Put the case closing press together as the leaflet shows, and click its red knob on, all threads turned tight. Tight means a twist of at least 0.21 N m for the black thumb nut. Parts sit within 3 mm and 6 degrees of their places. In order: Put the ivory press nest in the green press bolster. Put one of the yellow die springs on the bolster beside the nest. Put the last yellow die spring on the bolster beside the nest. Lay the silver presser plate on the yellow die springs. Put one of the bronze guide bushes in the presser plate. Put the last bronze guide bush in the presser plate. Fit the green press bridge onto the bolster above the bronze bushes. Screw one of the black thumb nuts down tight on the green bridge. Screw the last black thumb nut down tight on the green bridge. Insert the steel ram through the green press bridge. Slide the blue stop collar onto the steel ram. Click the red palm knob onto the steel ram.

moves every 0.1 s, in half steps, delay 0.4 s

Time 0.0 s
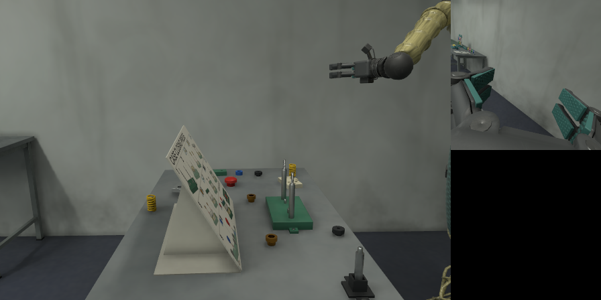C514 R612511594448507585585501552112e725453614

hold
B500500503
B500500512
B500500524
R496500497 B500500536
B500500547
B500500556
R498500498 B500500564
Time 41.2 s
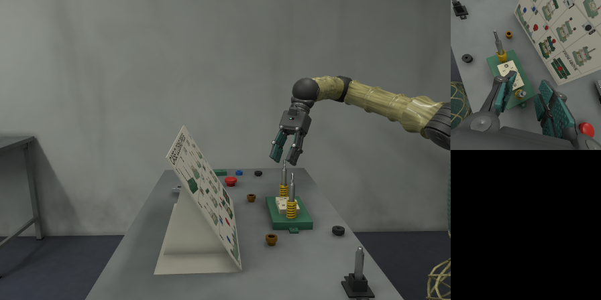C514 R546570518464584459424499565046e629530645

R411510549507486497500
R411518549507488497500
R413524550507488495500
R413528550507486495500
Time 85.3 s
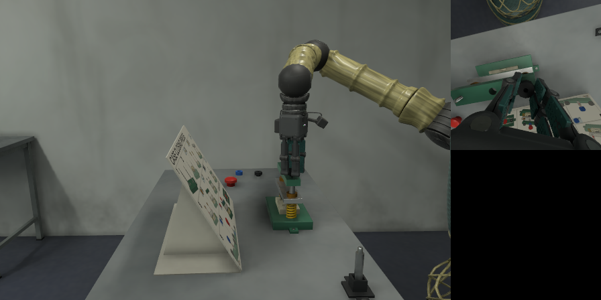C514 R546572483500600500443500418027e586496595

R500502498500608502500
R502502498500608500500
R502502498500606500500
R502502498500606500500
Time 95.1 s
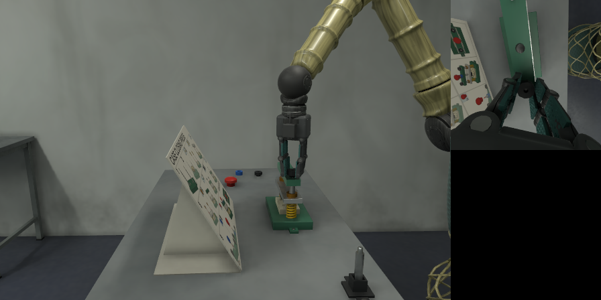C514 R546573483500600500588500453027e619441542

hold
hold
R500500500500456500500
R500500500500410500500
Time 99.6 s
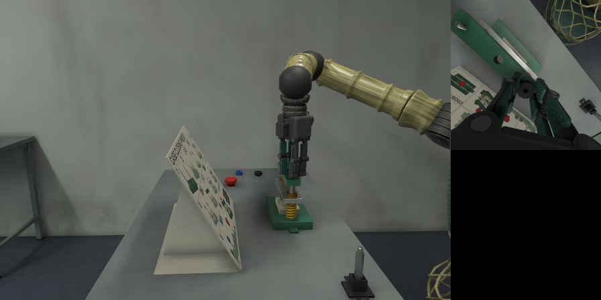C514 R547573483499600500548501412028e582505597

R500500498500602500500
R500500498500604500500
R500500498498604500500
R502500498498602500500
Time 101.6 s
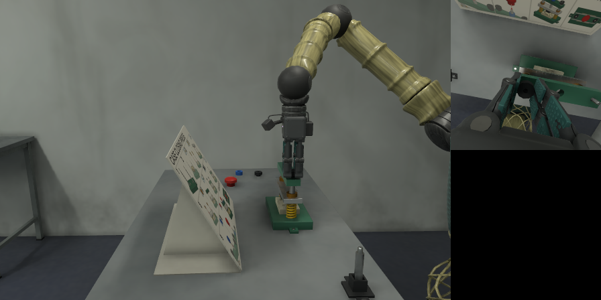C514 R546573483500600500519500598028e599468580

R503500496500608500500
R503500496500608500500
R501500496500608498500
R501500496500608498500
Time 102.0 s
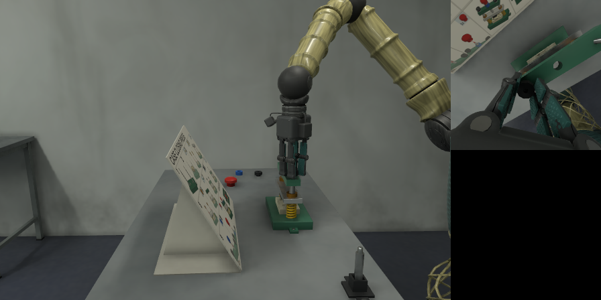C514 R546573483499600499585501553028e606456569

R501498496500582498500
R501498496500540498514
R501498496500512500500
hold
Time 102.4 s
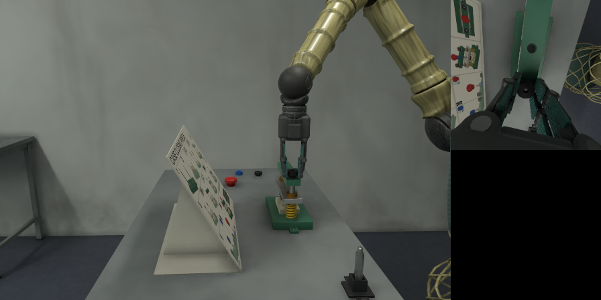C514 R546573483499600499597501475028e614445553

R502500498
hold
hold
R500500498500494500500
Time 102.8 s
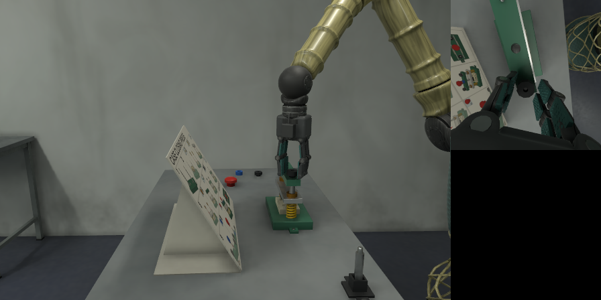C514 R546573483499600500585501448042e619441544

R500500498500456500500
R500500500500416500500
R499502504500398500500
R500500502500394500500e463544572
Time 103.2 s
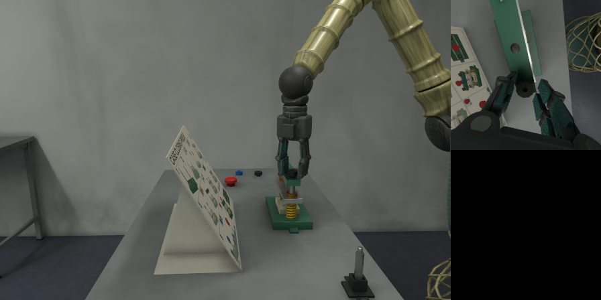C514 R547573483499600500586500449042e619441544

R500500498502394500500
R500500498502394500500
R500502500500396500500
R500500502500396500500
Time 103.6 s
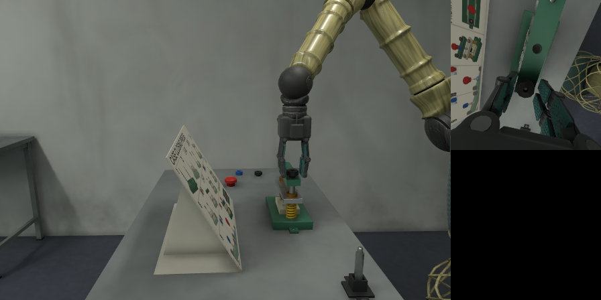C514 R547573483500600499598501518042e611449560

R500500500500396500500
R500500498500394500500
R500502500500394500500
R502500500500394498500
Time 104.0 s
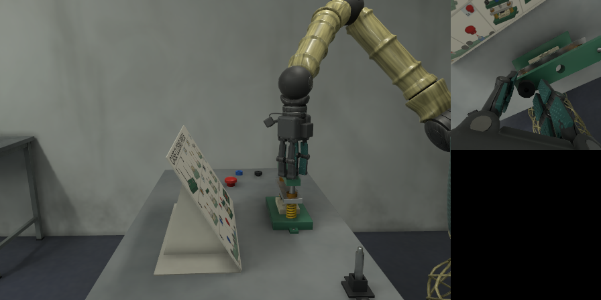C514 R547573483499600500564500577042e605458570

R502500498500396498500
R500500498500396500500
R500502500500394500500
R500500500500394500500
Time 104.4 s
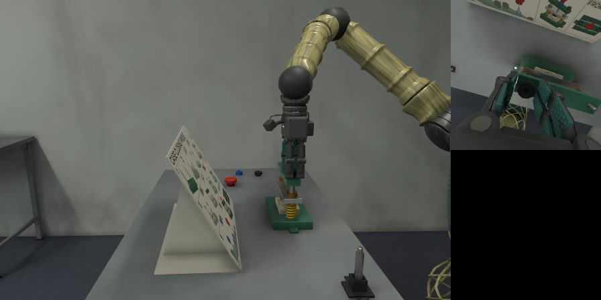C514 R547573483499600500478500598042e596472583

R500500500500394500500
R500500500500394500500
R500500498500396500500
R500500500500396500500
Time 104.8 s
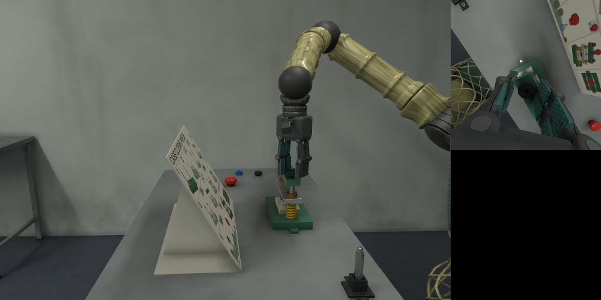C514 R547573483500600500421500561042e593480588

R500502500500394500500
R500502498500394500500
R500500498500394500500
R500500500500394500500
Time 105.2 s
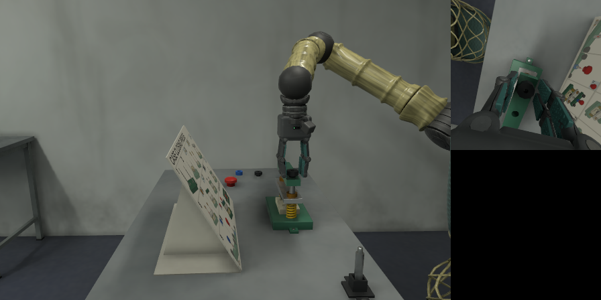C514 R547573482499600500401499486042e589489592

R500500500502394500500
R500500498502402500500
R500500498500436500500
R502500500500472500500
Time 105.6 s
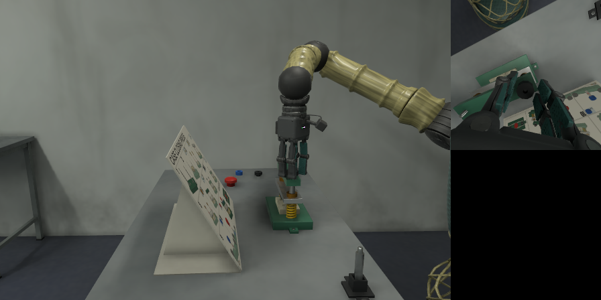C514 R546573482499600499441499419042e586497595

hold
hold
R500500498500500500469
hold
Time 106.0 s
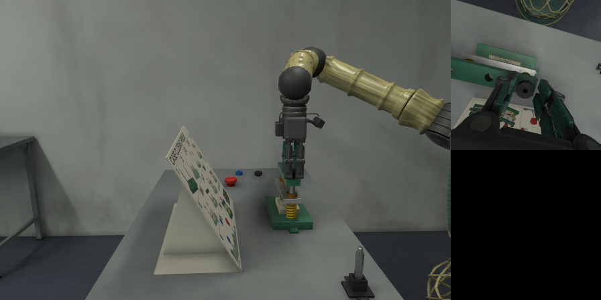C514 R547573483499600500498500400042e583502597

hold
R500498498
hold
hold
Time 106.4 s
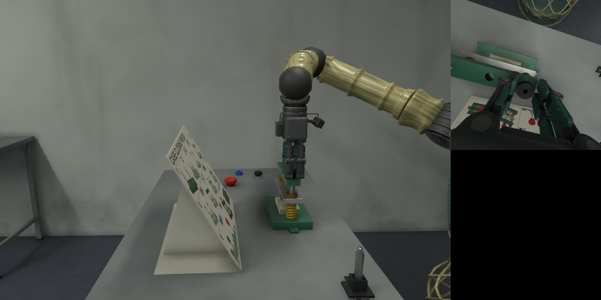C514 R547573483499600500498500400027e583502597

R500498498500546500500
R500498498500590500500e507480495
R500498498500604500500
R500498498500606500500
R500498498500606500500
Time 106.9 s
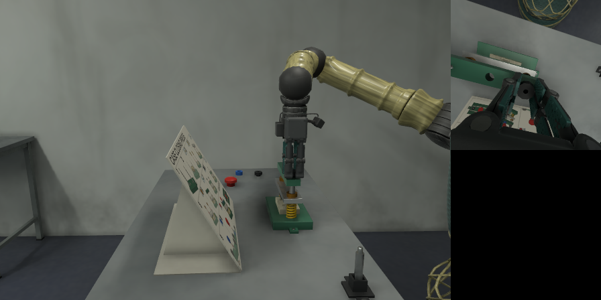C514 R547573483499600500494500400027e584502597

R500498500500606500500
R500498500500606500500
R500498500500606500500
R500498500500606500500
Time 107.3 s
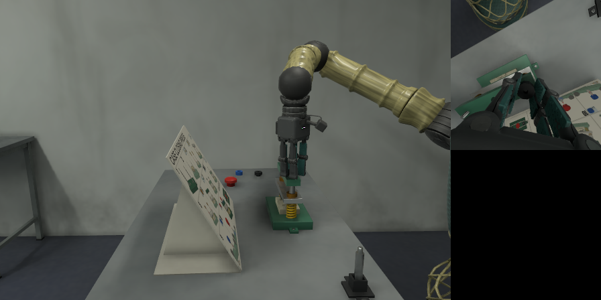C514 R547573483500600500425500434027e585497595

R502498498500606500500
R502498498500606500500
R502498498500606500500
R502498498500606500500
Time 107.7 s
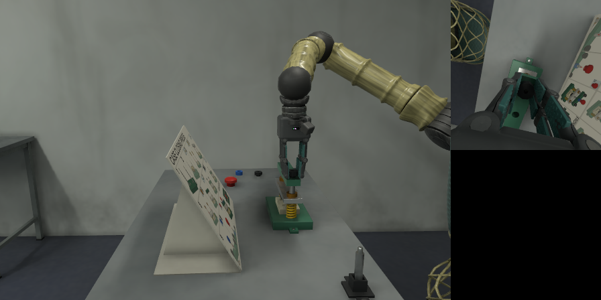C514 R546573482500600500400500508027e589489592

R502498498500606500500
R502498498500606500500
R502498498500604500500
R503498496500606500500
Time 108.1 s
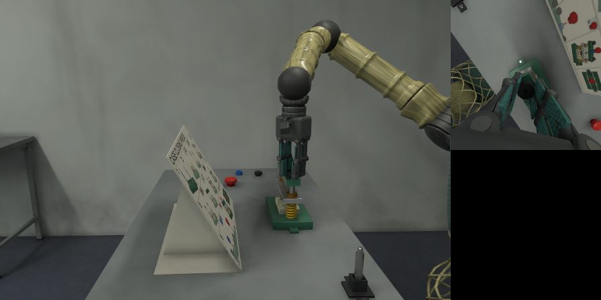C514 R546573483500600500437500577027e593480588

R503498496500606500500
R503498496500606500500
R503498496500606500500
R503498496500606500500
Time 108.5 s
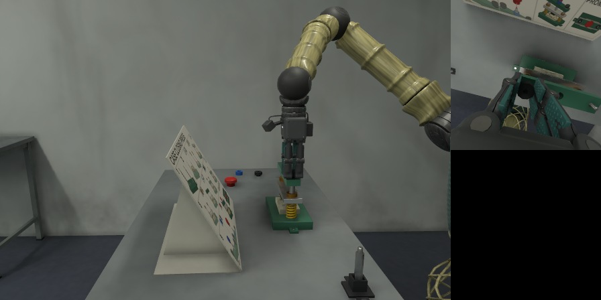C514 R546573483500600500521500598027e599466579

R503498495500604500500
R503498495500606500500
R503498495500606500500
R503498495500606500500
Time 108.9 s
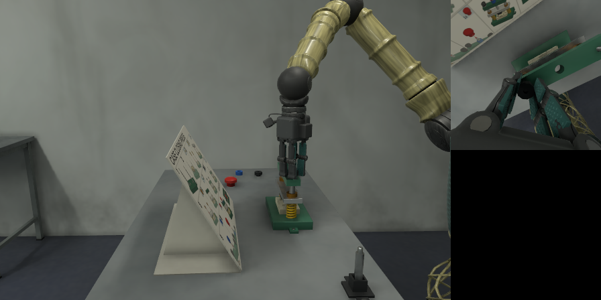C514 R546574483500600500585500553027e607455567

R501498494500598500500
R501498494500564500500
R501498494500528500515
hold
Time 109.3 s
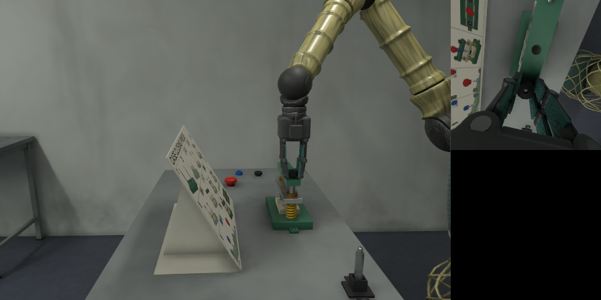C514 R546574483500600500599500485027e613447556

hold
hold
hold
hold
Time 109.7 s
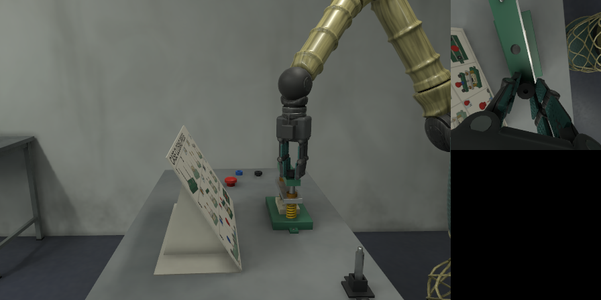C514 R546574483499600500585500448042e618442544

hold
R500500500500454500500
R500500500500410500500
R499502504500394500500
R500500502500392500500
R500498498502392500500
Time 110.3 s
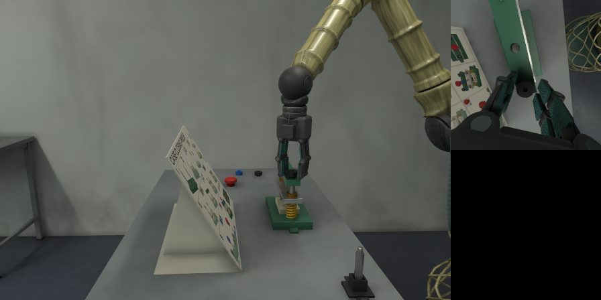C514 R547573482499600500585500448042e618442544

R500500498500392500500
R500502500500392500500
R500502500500394500500
R500500498500394500500
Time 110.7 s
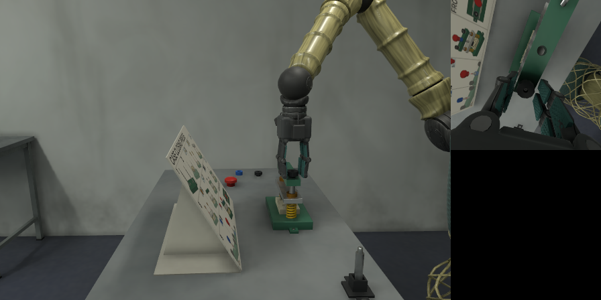C514 R547573483500600500598500520042e610451561

R500500500500392500500
R500500500500392500500
R502500500500392500500
R500500498500392500500
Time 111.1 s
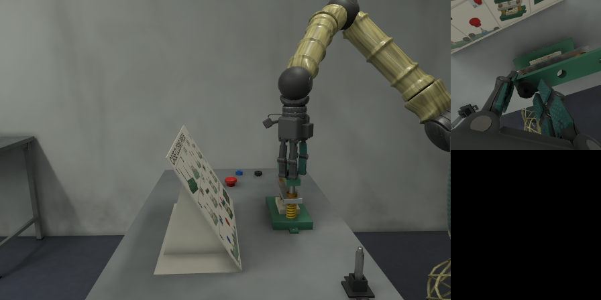C514 R547573482499600500544500590042e600465578

R500500500500392500500
R500500500500394500500
R502500498500392500500
R500500498500392500500
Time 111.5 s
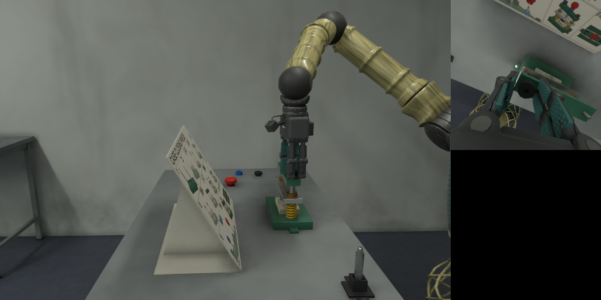C514 R547573483499600500474500597042e596474584

R500502500500392500500
R500502500500392500500
R500500498502392500500
R500500498502394500500
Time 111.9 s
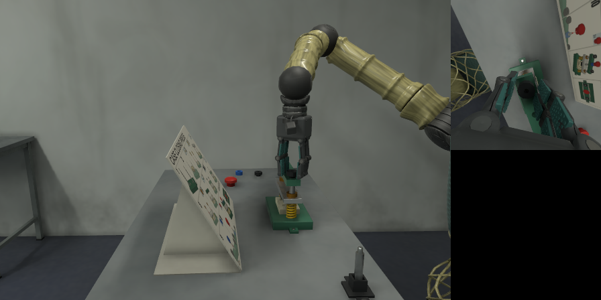C514 R547573483499600500412499547042e591484590

R500500498500396498500
R500500502500398498500
R500500500500398500500
R502500498500396500500
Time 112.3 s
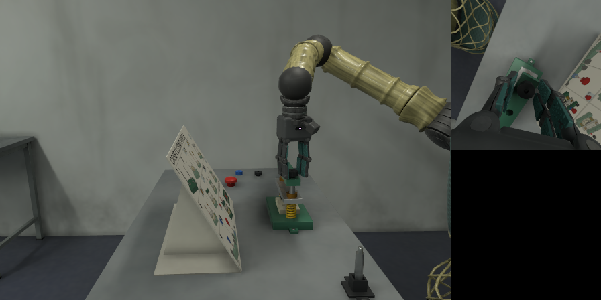C514 R547573482499600500409499458042e586494594

R502500498500396500500
R500500500500398500500e488534508
R500500500500398500500
R500500500500422500500
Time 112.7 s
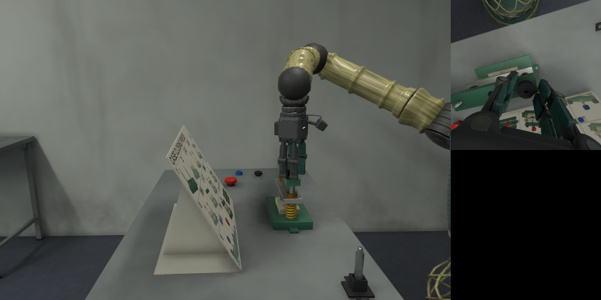C514 R546573483500600500456500410042e584499596

R500500498500460500500
hold
R500500500500498500500
R500500500500500500469
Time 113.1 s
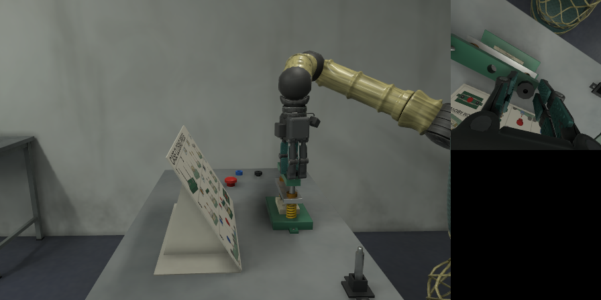C514 R547573483500600500531500405042e582506597

hold
hold
hold
hold
